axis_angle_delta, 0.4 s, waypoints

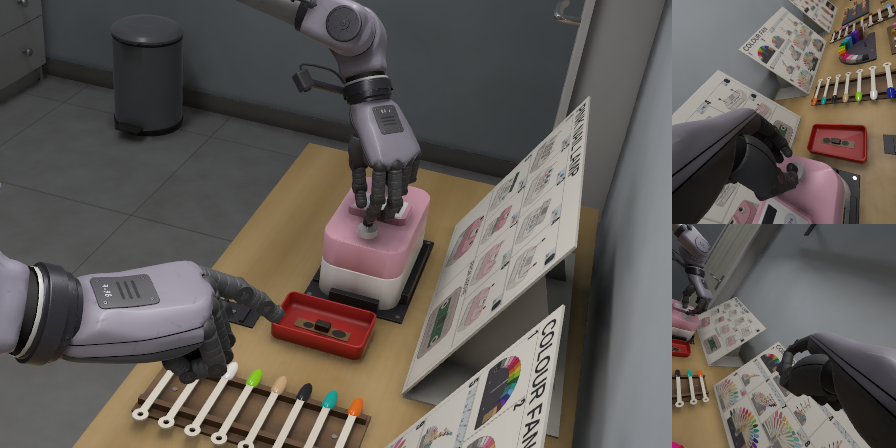R 329 -200 292, 35 33 -88, 64 60 48, 0, tips 32 78 95, 26 110 122, 5 41 64, -11 37 59, -27 36 54. L 324 325 148, 0 0 -100, -71 70 0, 20, tips 15 -29 124, 22 -64 125, 5 -65 125, -11 -40 66, -27 -38 59. Base. Camera 539 -686 759, -21 82 -53, 95 30 10

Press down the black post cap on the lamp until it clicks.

right position: 0.0 0.0 0.0; thumb: 0.0 0.1 0.0; index: 0.0 0.0 0.0; middle: 0.0 0.0 0.0; ring: 0.0 0.0 0.0; little: 0.0 0.0 0.0
left position: 0.0 0.0 0.2; gripper: 1.4; thumb: 0.0 -0.3 0.0; index: 0.0 0.4 0.0; middle: 0.0 0.5 0.0; ring: 0.0 0.0 -0.1; little: 0.0 0.0 -0.1
base: 0.0 0.0 0.0
